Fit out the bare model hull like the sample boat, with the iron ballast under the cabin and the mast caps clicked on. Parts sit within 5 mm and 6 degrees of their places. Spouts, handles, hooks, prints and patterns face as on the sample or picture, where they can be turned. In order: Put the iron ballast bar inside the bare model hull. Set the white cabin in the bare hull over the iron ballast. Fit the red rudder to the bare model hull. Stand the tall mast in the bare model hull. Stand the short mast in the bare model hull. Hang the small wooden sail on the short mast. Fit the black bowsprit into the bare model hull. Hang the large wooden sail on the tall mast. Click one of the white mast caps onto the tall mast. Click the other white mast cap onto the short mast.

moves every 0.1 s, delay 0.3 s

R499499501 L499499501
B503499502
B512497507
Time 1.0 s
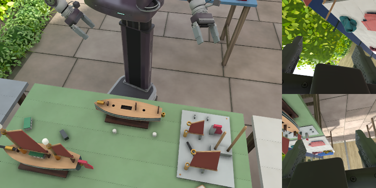C552 R434678497567573485519503598094e405571526 L577656446525550417585530543094e538564509

R499500500 B523495514
B534493520
B544491526
B553490531
B558489534
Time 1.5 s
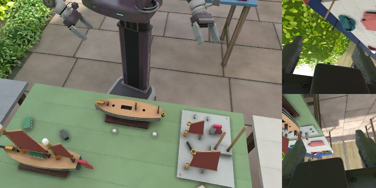C552 R432677491567573487516503599094e402571521 L577655445527550418584530546094e536564506

B562489536
B563488537
B562488537
B560489535
B555490532
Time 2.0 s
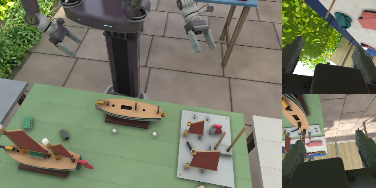C552 R422677460568573496503503600094e390571489 L571656432537550422577530556094e524564490

B547491528
B538492523
B528494517
B517497510
hold
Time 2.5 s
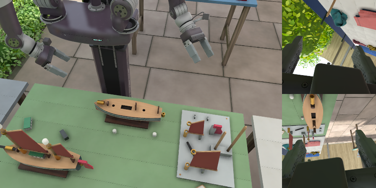C552 R416678429568573504491503600094e381571453 L567656419546551427570529565094e514564472

hold
hold
hold
hold
hold
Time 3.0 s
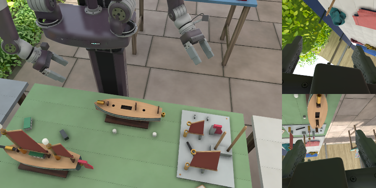C552 R416677424568573506488503599094e379571444 L568656418548550428568530567094e512564467

hold
hold
hold
R499501501499498502460
R497503500499495503460
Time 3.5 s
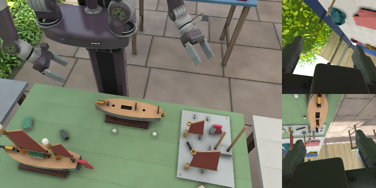C552 R416678424568573506489503599094e379571443 L567656417548551428568530567094e512564467

R496506498499491506472
R496509498498487508500
R495510498498485509500
R495510498497485510500
R494510497497485510500
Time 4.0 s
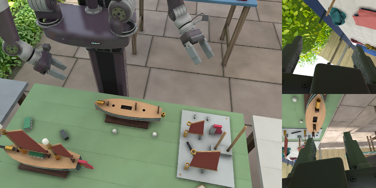C552 R415680423562578511478503598052e381571442 L567656418548550428568530567094e512564467

R494510497496485510500
R494511497496485510500
R494510496496485510500
R493510496495485510500
R493511496494485510500
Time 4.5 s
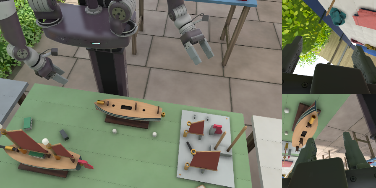C552 R412686422542588522451502587052e386573439 L567656418548551428568530567094e512564467

R494511495494485510500
R494511494495485509500
R493511494494485508500
R493512494494485508500
R493512493494485507500
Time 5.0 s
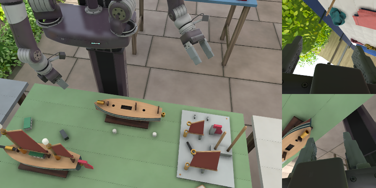C552 R409692419518596521428498569052e394575437 L568656418548551428568530567094e512564467

R494513492493484507500
R494514492493483506500
R494514492493483505500
R494515492493483503500
R494516491493484502500
